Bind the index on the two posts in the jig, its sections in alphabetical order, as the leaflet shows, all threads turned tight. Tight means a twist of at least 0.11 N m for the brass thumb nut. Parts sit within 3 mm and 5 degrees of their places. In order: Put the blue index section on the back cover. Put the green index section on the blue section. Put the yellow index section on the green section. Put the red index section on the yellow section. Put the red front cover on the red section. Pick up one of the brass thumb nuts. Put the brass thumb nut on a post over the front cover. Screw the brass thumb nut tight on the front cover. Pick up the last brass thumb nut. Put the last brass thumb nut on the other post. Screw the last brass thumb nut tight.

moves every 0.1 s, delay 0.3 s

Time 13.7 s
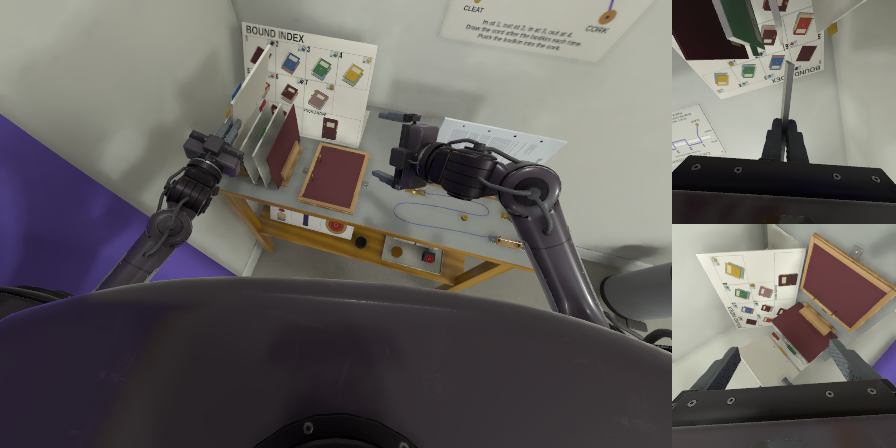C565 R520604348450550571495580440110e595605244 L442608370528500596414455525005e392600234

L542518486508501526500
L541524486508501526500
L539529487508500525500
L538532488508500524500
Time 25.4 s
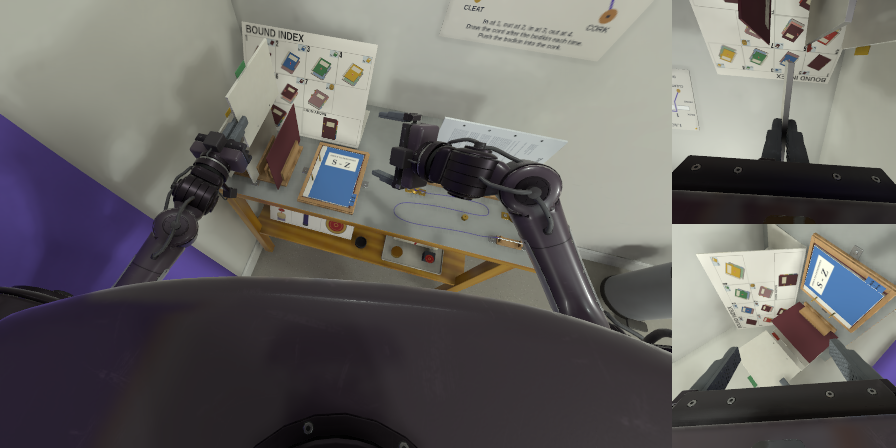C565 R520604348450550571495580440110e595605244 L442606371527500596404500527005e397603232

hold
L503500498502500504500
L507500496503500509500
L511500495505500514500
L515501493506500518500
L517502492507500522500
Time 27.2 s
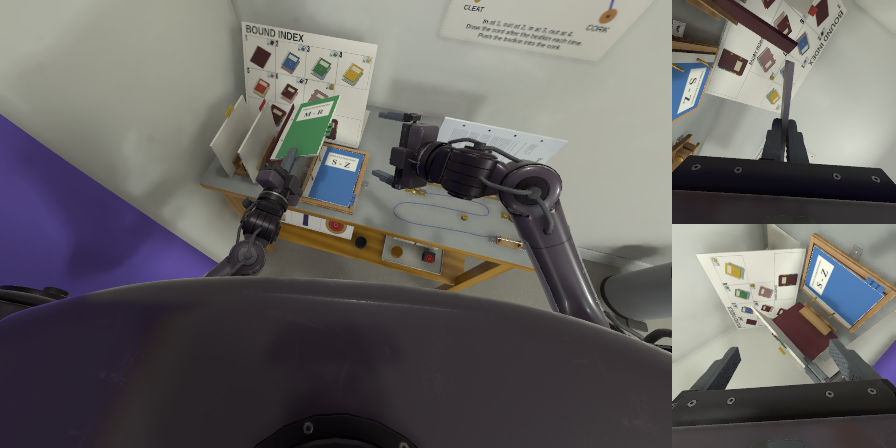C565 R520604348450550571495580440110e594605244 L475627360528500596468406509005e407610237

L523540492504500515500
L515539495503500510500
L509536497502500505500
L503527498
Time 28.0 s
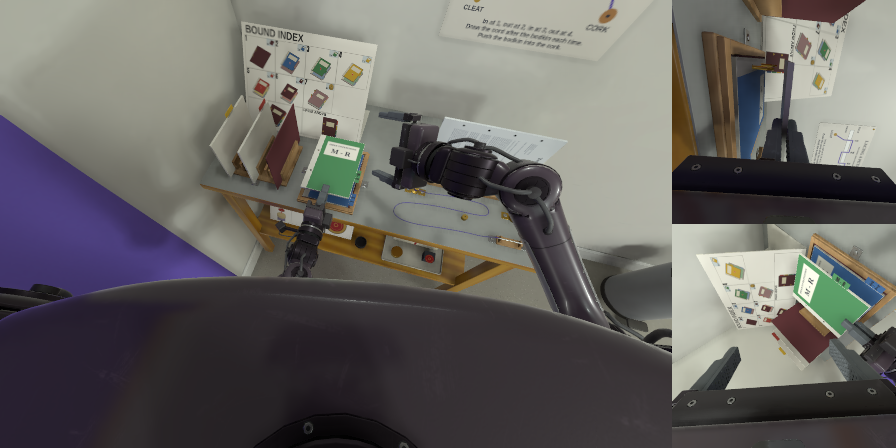C565 R520604348450550571495580440110e594605244 L489657355528500596500400500005e425617242

hold
hold
hold
L498499499
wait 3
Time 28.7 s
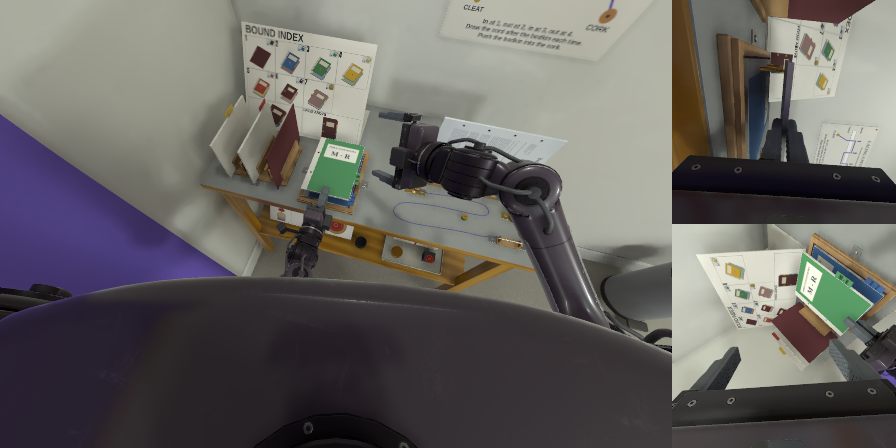C565 R520604348450550571495580440110e594605244 L489658355528500596500400500005e425617243

L501499499
L502499499
hold
L500499499
L500502499499501500500
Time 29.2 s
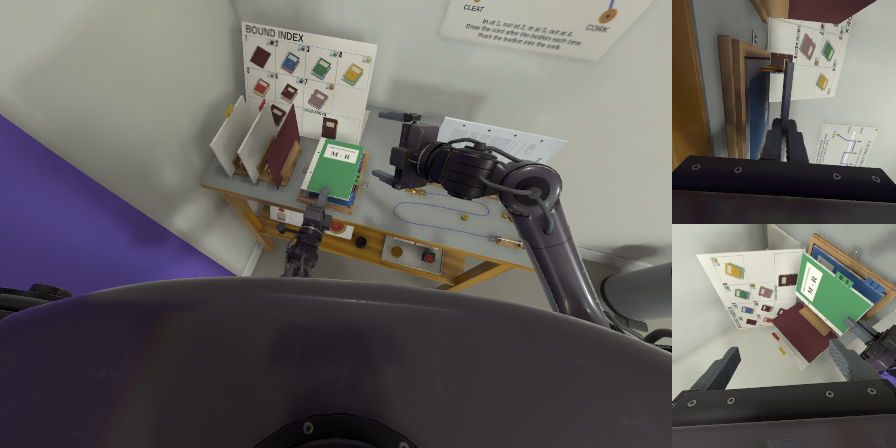C565 R520604348450550571495580440110e594605244 L490658355528500596500400500005e426617243

L500505499498501501500
L499506499498500501500
L499506499498500501500
L499506499498500501500
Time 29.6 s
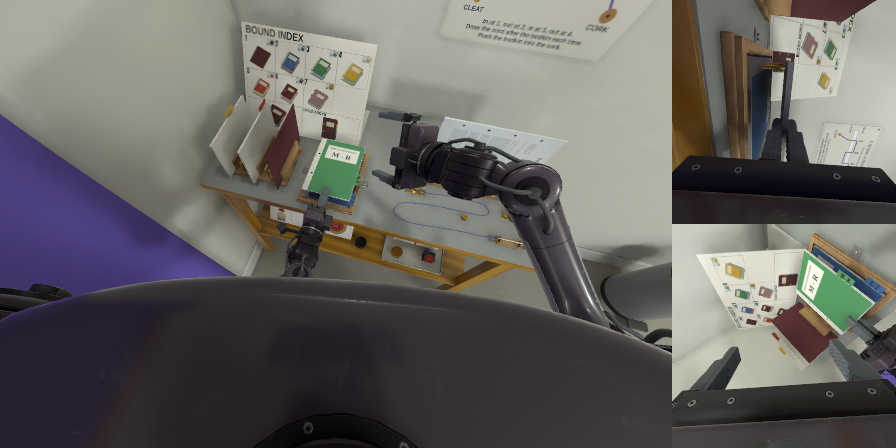C565 R520604348450550571495580440110e594605244 L490660355529502596501400502005e425617243

L500505499498500500500
L500503499
L500500499500500500500
hold
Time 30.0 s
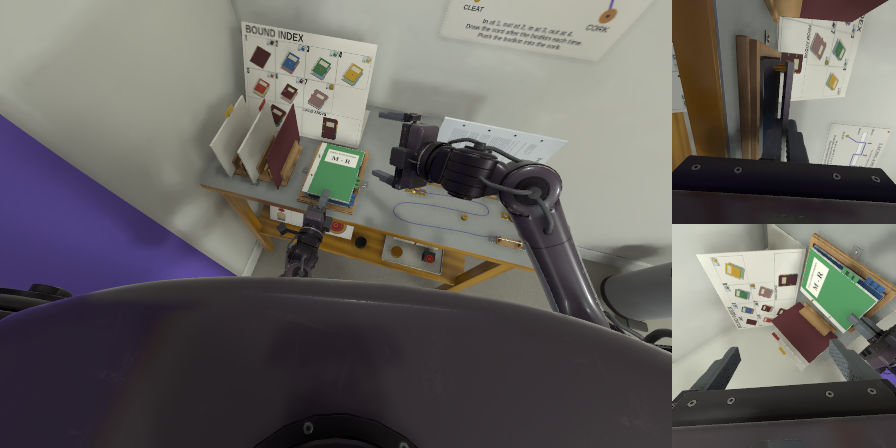C565 R520604348450550571495580440110e594605244 L490663355528506596502400506005e425617243

hold
L499499499500500500510
L499499499500500500505
hold
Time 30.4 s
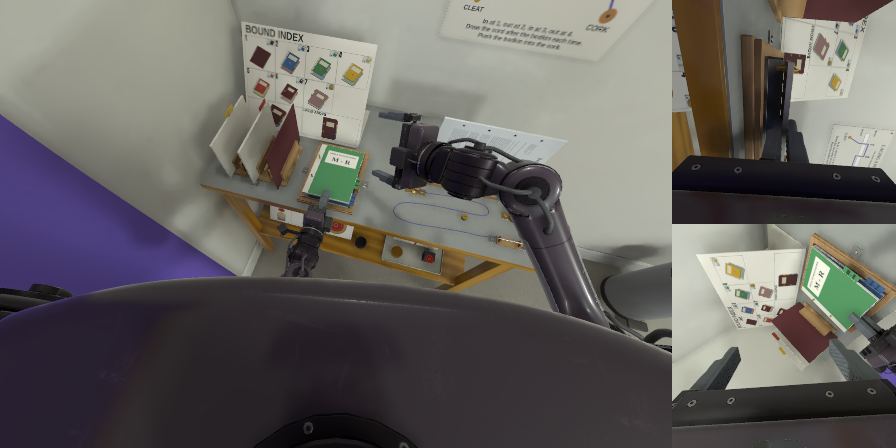C565 R520604348450550571495580440110e594605244 L490663355528507596502400507005e426617243

hold
hold
hold
L500499498
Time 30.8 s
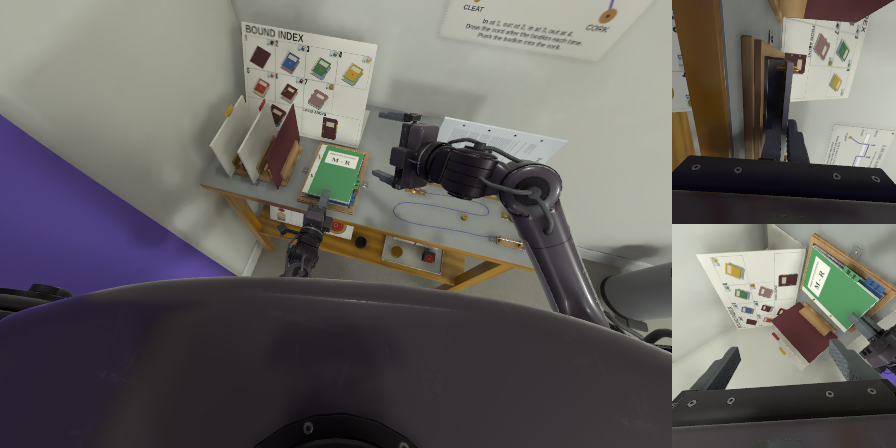C565 R520604348450550571495580440110e594605244 L490663355528507596502400507011e425617243

L498499494
L497499488
L495499483
L494498481
L493498479
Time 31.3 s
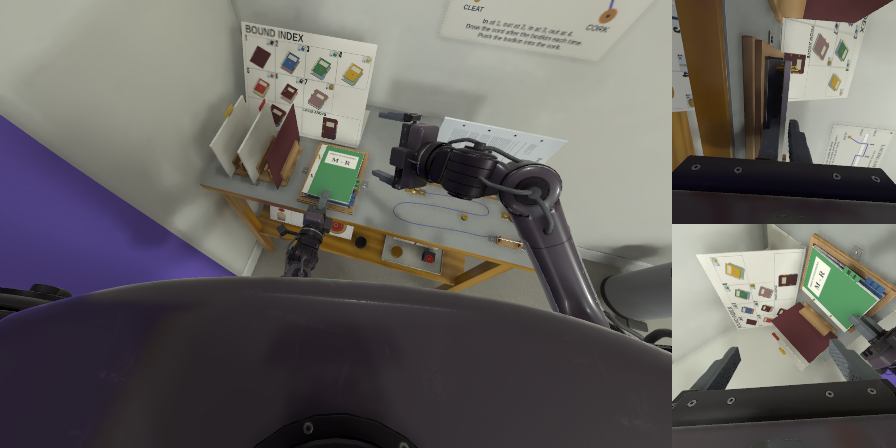C565 R520604348450550571495580440110e594605244 L489663354528507596502400507011e425617242

L494498479
L495498482
L496498487
L498498493
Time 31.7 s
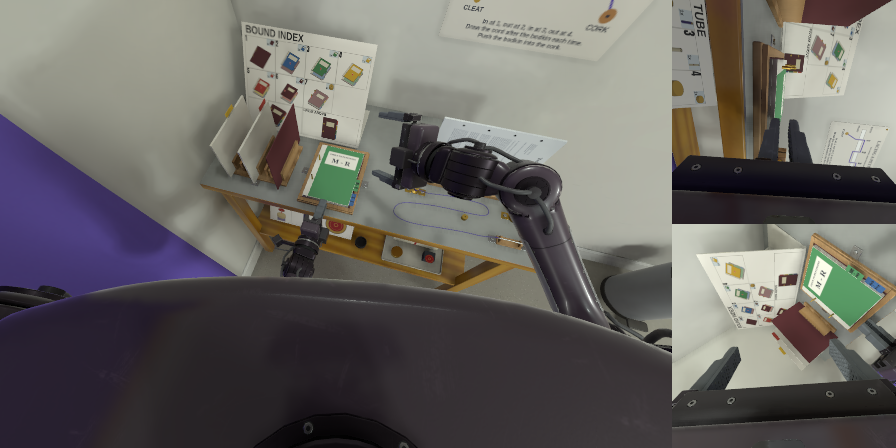C565 R520604348450550571495580440110e594605245 L487662344528507596502400507010e420615236

hold
hold
hold
hold
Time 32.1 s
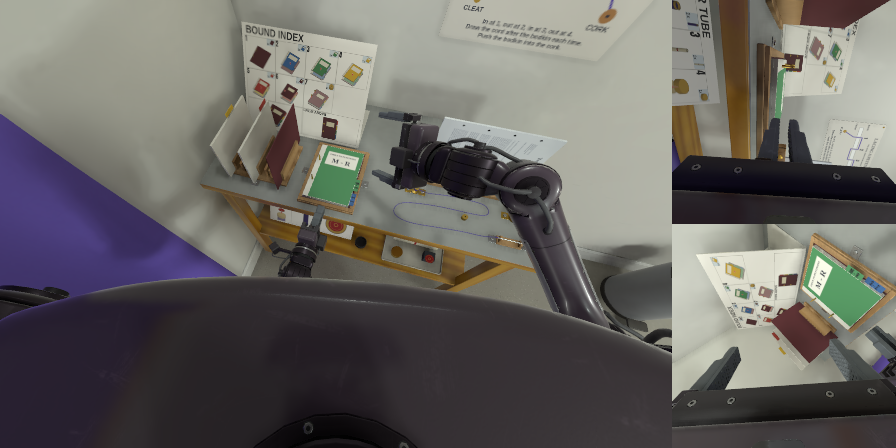C565 R520604349450550571495580440110e594605245 L486662341528507596502400507010e419614233

L492498501499500495520
L482497503498499490500
L471496506497499485500
L464495508496498480500
L456494510496498476500
L452493511496498473500
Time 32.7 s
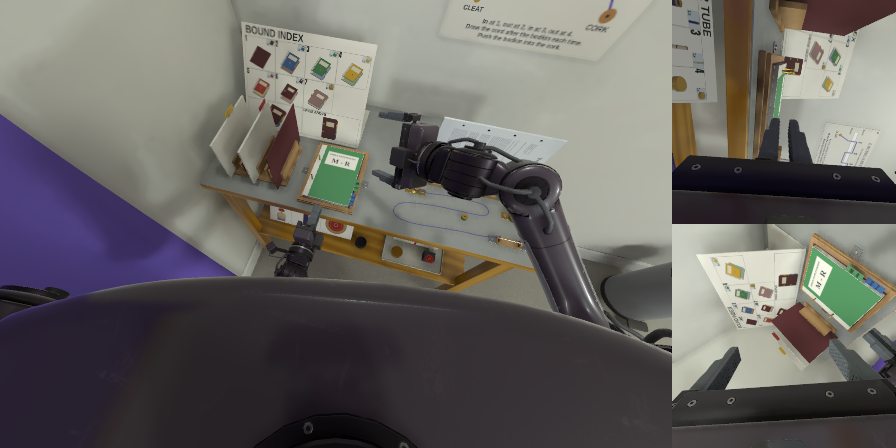C565 R520604349450550571495580440110e594605245 L481661342528506596492401509010e415613232

L450493511495498472500
L450493511494497472500
L450492511494497472500
L450493511495498472500
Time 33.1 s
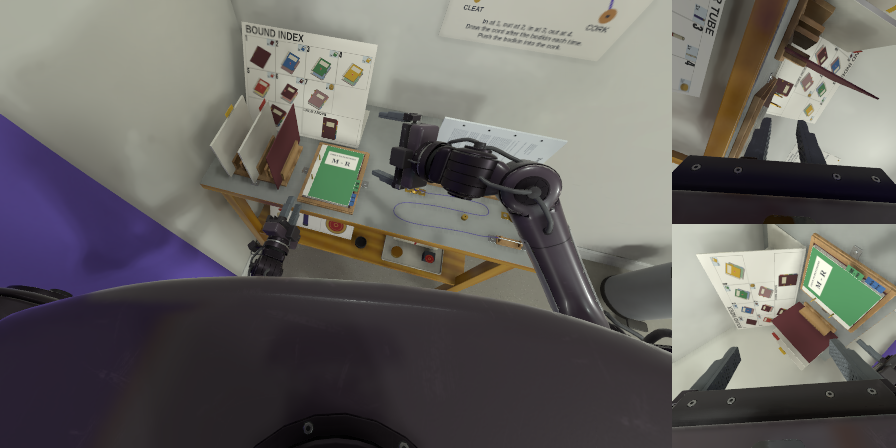C565 R520604349450550571495580440110e594605245 L461659347527503596456412515030e408609229

L450493512495498472500
L449493512494497473500
L450493511495497473500
L451493511495497473500
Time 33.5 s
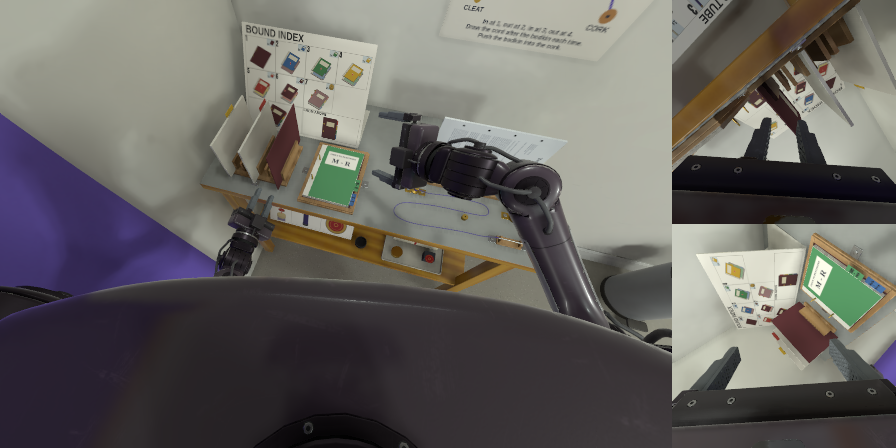C565 R520604349450550571495580440110e594605245 L439656353524500597423440519030e404607228

L456494510495498475500
L463494509496498479500
L472496506497498484500
L481497503498499489500
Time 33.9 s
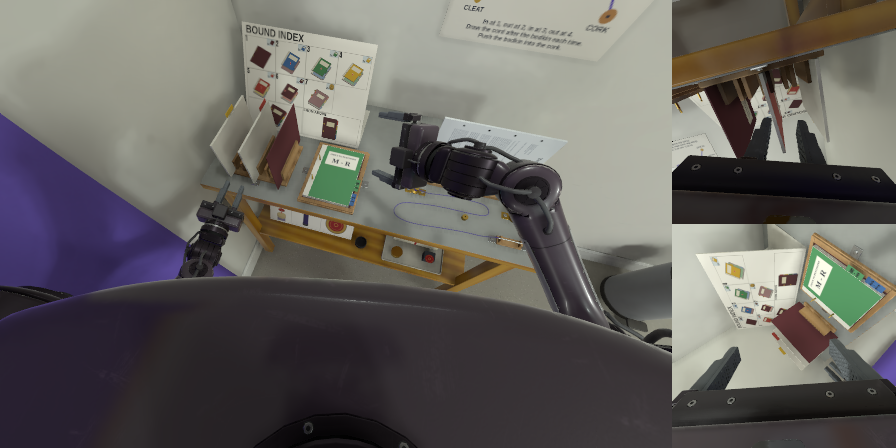C565 R520604349450550571495580440110e595605245 L417653358520500598404477519030e402605228

L491498501
L498498500500500499500
hold
hold
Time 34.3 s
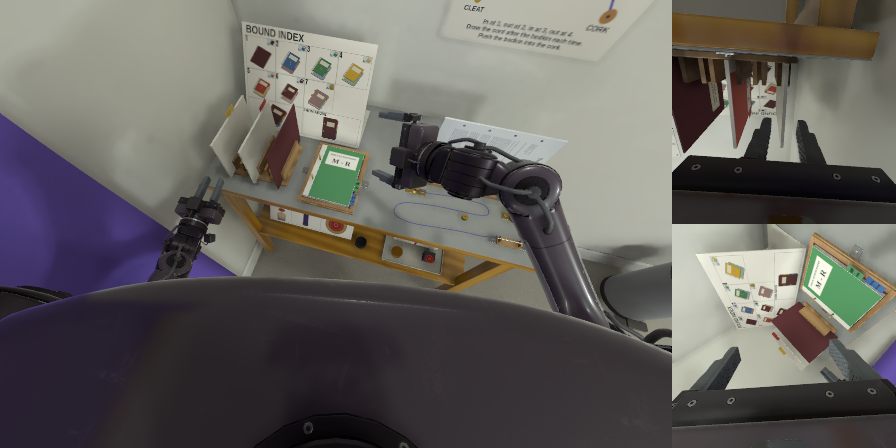C565 R520604349450550571495580440110e595605245 L407652361518500598402499518030e401605229

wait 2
L501500499
L502500499
L502499499
hold
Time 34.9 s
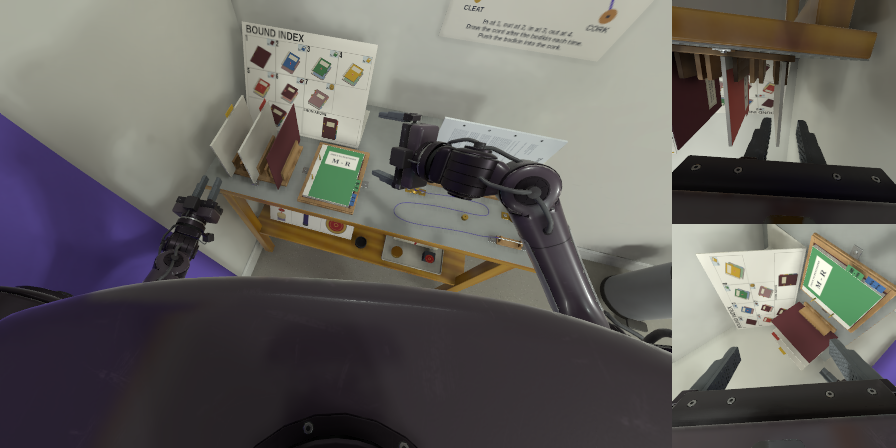C565 R520604348450550571495580440110e595605245 L406652361518500598402500518030e401605229

hold
L502499505
L503499513500501500500
L505498521500503500500
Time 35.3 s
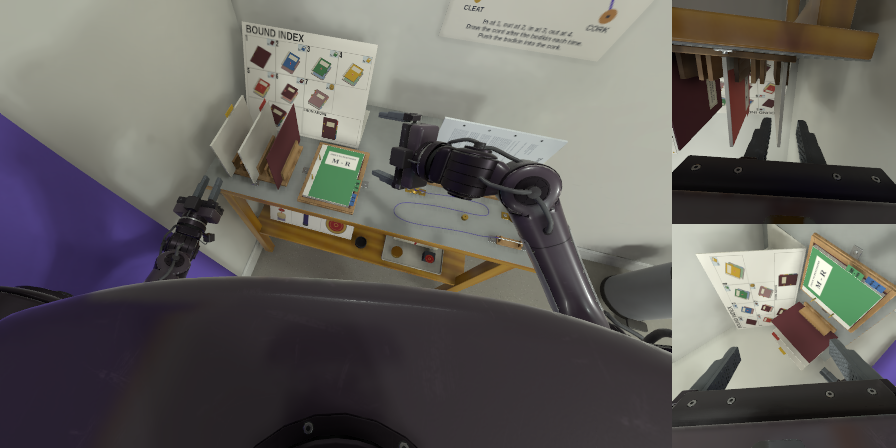C565 R520604349450550571495580440110e595605245 L407652361518500598402500518030e401605229

L507498526500504500500
L507498527500504500500
L507498524500504500500
L506498519500504500500
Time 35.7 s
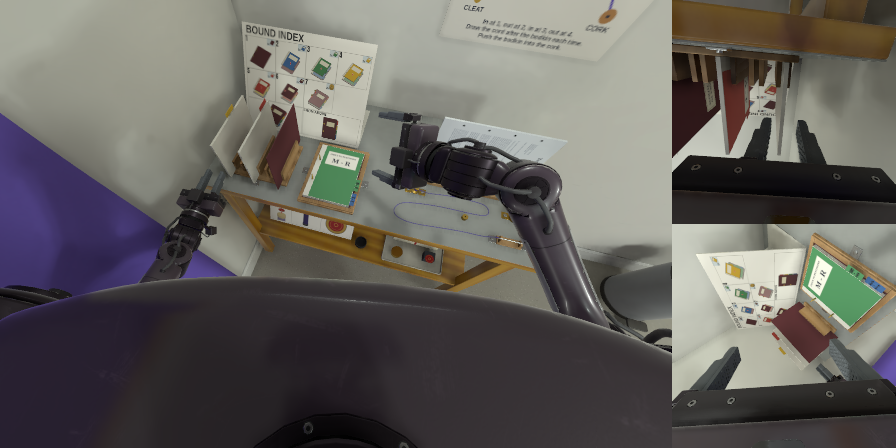C565 R520604349450550571495580440110e595605245 L409652370521499598402500521030e401607237

L505499513500503500500
L503498506
hold
hold
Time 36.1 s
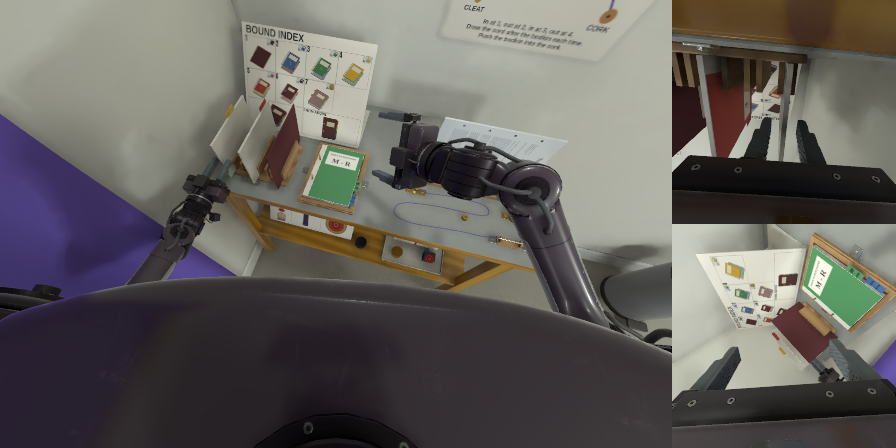C565 R520604348450550571495580440110e595605244 L411651379527499596404500527030e401607247

L500499499500501500470
hold
hold
hold
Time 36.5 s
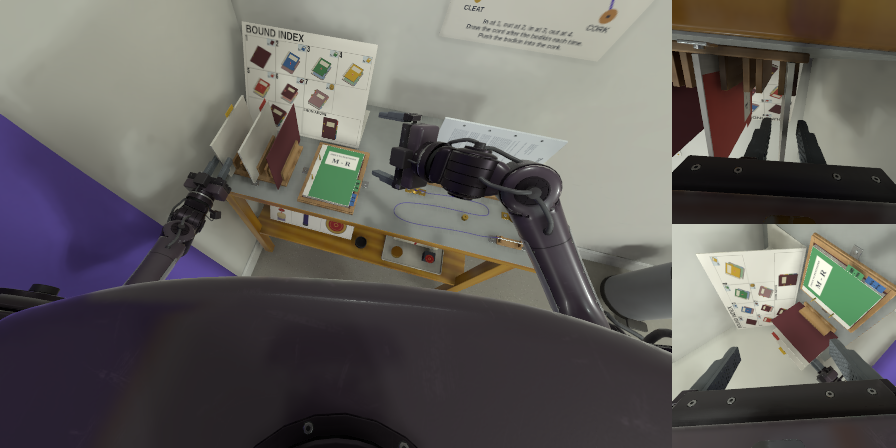C565 R520604348450550571495580440110e595605244 L412651379527499596404500527030e401607247

hold
hold
hold
hold
